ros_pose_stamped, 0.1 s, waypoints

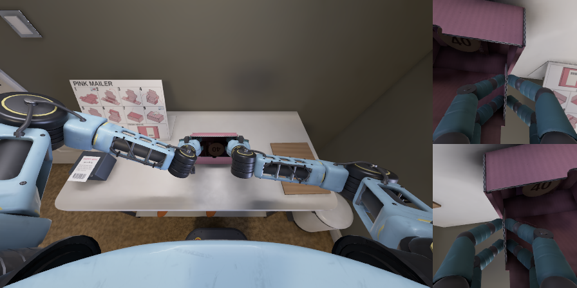R 486 -85 126, 78 -3 -63, 12 99 9, 0, tips 18 -8 130, 19 6 129, -19 8 130, -19 -6 130. L 487 102 127, 77 2 -63, -10 99 -8, 0, tips 18 9 130, 19 -6 130, -19 -7 130, -19 8 129. Base. Head 0 55. Camera 124 0 637, 57 0 -82, 0 -100 0
right_pose: {position: {x: 0.4865, y: -0.0845, z: 0.1261}, orientation: {x: 0.074, y: 0.899, z: 0.017, w: 0.430}}
right_gripper: {position: 0.0000}
right_thumb: {thumb_x: 0.0185, thumb_y: -0.0085, thumb_z: 0.1301}
right_index: {index_x: 0.0186, index_y: 0.0061, index_z: 0.1294}
right_middle: {middle_x: -0.0186, middle_y: 0.0080, middle_z: 0.1300}
right_ring: {ring_x: -0.0186, ring_y: -0.0065, ring_z: 0.1298}
left_pose: {position: {x: 0.4873, y: 0.1021, z: 0.1271}, orientation: {x: -0.063, y: 0.901, z: -0.017, w: 0.428}}
left_gripper: {position: 0.0000}
left_thumb: {thumb_x: 0.0184, thumb_y: 0.0090, thumb_z: 0.1297}
left_index: {index_x: 0.0186, index_y: -0.0056, index_z: 0.1297}
left_middle: {middle_x: -0.0186, middle_y: -0.0070, middle_z: 0.1298}
left_ring: {ring_x: -0.0186, ring_y: 0.0076, ring_z: 0.1293}
base: {forward: 0.0000, left: 0.0000, turn_left: 0.000}
head: {pan: 0.000, tilt: 0.962}

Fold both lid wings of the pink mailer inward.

right_pose: {position: {x: 0.4758, y: -0.0835, z: 0.1032}, orientation: {x: 0.067, y: 0.848, z: 0.027, w: 0.524}}
right_thumb: {thumb_x: 0.0185, thumb_y: -0.0023, thumb_z: 0.1276}
right_index: {index_x: 0.0186, index_y: -0.0009, index_z: 0.1264}
right_middle: {middle_x: -0.0186, middle_y: -0.0039, middle_z: 0.1250}
right_ring: {ring_x: -0.0186, ring_y: 0.0016, ring_z: 0.1258}
left_pose: {position: {x: 0.4776, y: 0.1008, z: 0.1042}, orientation: {x: -0.059, y: 0.849, z: -0.027, w: 0.524}}
left_thumb: {thumb_x: 0.0184, thumb_y: 0.0041, thumb_z: 0.1278}
left_index: {index_x: 0.0186, index_y: 0.0000, index_z: 0.1270}
left_middle: {middle_x: -0.0186, middle_y: 0.0004, middle_z: 0.1266}
left_ring: {ring_x: -0.0186, ring_y: 0.0015, ring_z: 0.1264}
base: {forward: -0.0001, left: 0.0001, turn_left: 0.000}
head: {pan: -0.003, tilt: 0.961}
